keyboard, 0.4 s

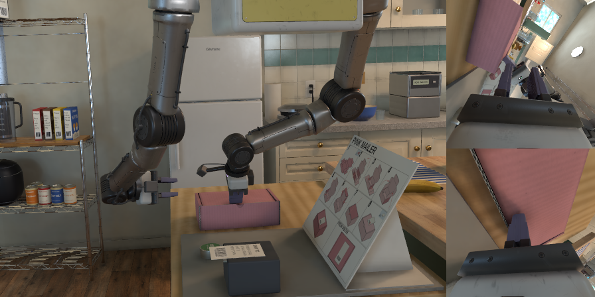R 25 419 1554, -4 90 42, -10 -43 90, 0. L -163 385 1567, 92 11 38, -2 -95 32, 30. Base. Camera 506, -1 17 99, 100 3 0

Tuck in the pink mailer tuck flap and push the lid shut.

R> d11 r52 w46 k9 l1 L> d8 f3 s108 i5 e14 l2
